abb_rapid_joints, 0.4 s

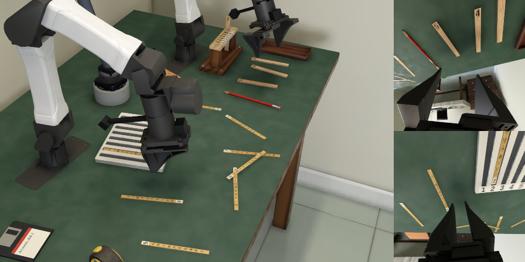R joints 15 -2 120 51 88 -10, 312 -238 859, 18 7 -98, -42 91 -1, 24. L joints 2 -14 120 49 88 -23, 336 303 912, 42 -4 -91, 40 91 14, 75. Camera 837 -940 1626, -40 68 -61, 86 51 1
T_ROB_R: MoveAbsJ [14.6,-2.0,119.8,51.2,88.4,-10.2], vmax, fine, tool0;
T_ROB_R: g_MoveTo 24.2;
T_ROB_L: MoveAbsJ [1.8,-13.6,119.7,49.3,88.2,-23.4], vmax, fine, tool0;
T_ROB_L: g_MoveTo 75.0;

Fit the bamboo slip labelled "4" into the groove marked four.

T_ROB_R: MoveAbsJ [3.9,-1.1,122.7,43.6,85.0,-20.2], vmax, fine, tool0;
T_ROB_R: g_MoveTo 24.1;
